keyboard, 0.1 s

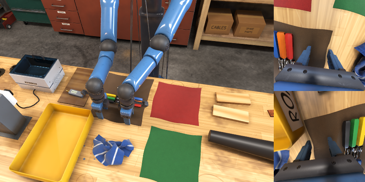R -224 897 575, 0 100 -1, 25 1 97, 55. L -78 897 537, 0 100 0, -25 0 -97, 55. Camera 1799, -3 78 62, 100 4 0

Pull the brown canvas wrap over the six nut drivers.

R> d3 w1 L> d3 f1 x3
